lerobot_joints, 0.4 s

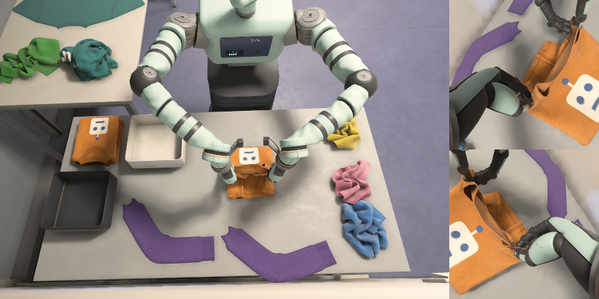R joints 113 44 -104 79 132 -69 56, 569 -72 876, -50 -1 -87, 83 29 -48, 1, tips 14 35 103, 17 49 104, 3 49 104. L joints 102 46 -85 81 122 -83 66, 564 76 875, -50 0 -87, -83 27 48, 0, tips 13 -37 102, 18 -48 104, 3 -50 104. Torso joints 165. Base. Camera 912 -72 1797, -42 -2 -91, 2 100 -3
{"right_j1.pos": 113.4, "right_j2.pos": 44.3, "right_j3.pos": -103.6, "right_j4.pos": 79.3, "right_j5.pos": 131.8, "right_j6.pos": -69.0, "right_j7.pos": 56.1, "right_grip.pos": 1, "right_thumb_x.pos": 13.7, "right_thumb_y.pos": 35.4, "right_thumb_z.pos": 102.7, "right_index_x.pos": 17.5, "right_index_y.pos": 48.7, "right_index_z.pos": 104.3, "right_middle_x.pos": 3.1, "right_middle_y.pos": 49.5, "right_middle_z.pos": 104.5, "left_j1.pos": 101.6, "left_j2.pos": 46.3, "left_j3.pos": -84.5, "left_j4.pos": 81.3, "left_j5.pos": 121.9, "left_j6.pos": -82.6, "left_j7.pos": 66.0, "left_grip.pos": 0, "left_thumb_x.pos": 13.4, "left_thumb_y.pos": -36.8, "left_thumb_z.pos": 102.1, "left_index_x.pos": 17.5, "left_index_y.pos": -48.5, "left_index_z.pos": 104.2, "left_middle_x.pos": 3.4, "left_middle_y.pos": -50.4, "left_middle_z.pos": 103.6, "t1.pos": 165.4, "forward.pos": 0.0, "left.pos": 0.0, "turn_left.pos": 0.0}

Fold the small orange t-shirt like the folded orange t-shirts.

{"right_j1.pos": 108.1, "right_j2.pos": 37.0, "right_j3.pos": -102.0, "right_j4.pos": 64.0, "right_j5.pos": 136.9, "right_j6.pos": -74.5, "right_j7.pos": 50.7, "right_grip.pos": 0, "right_thumb_x.pos": 14.8, "right_thumb_y.pos": 45.7, "right_thumb_z.pos": 98.5, "right_index_x.pos": 16.7, "right_index_y.pos": 41.0, "right_index_z.pos": 101.4, "right_middle_x.pos": 3.4, "right_middle_y.pos": 45.0, "right_middle_z.pos": 102.5, "left_j1.pos": 98.8, "left_j2.pos": 38.9, "left_j3.pos": -84.5, "left_j4.pos": 66.4, "left_j5.pos": 125.2, "left_j6.pos": -85.4, "left_j7.pos": 60.2, "left_grip.pos": 0, "left_thumb_x.pos": 13.9, "left_thumb_y.pos": -44.7, "left_thumb_z.pos": 98.9, "left_index_x.pos": 17.1, "left_index_y.pos": -40.7, "left_index_z.pos": 101.3, "left_middle_x.pos": 3.5, "left_middle_y.pos": -48.9, "left_middle_z.pos": 103.1, "t1.pos": 165.4, "forward.pos": -0.1, "left.pos": 0.0, "turn_left.pos": 0.0}
